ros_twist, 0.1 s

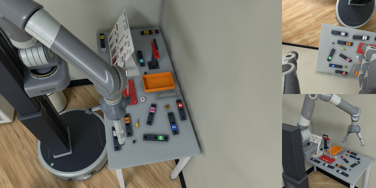R 333 -385 1169, 0 0 -100, 0 100 0, 152, tips 0 -92 176, 30 90 178, 0 90 178, -30 90 178. Base. Camera 296 -788 1981, 18 52 -84, 96 -29 3

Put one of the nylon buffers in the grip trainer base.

twist: {linear: {x: 0.000, y: 0.000, z: 0.000}, angular: {x: 0.00, y: 0.00, z: 0.00}}
gripper: {position: 0.152}
thumb: {thumb_x: 0.000, thumb_y: 0.000, thumb_z: 0.000}
index: {index_x: 0.000, index_y: 0.000, index_z: 0.000}
middle: {middle_x: 0.000, middle_y: 0.000, middle_z: 0.000}
ring: {ring_x: 0.000, ring_y: 0.000, ring_z: 0.000}
cmd_vel: {linear: {x: 0.194, y: -0.001}, angular: {z: -0.19}}
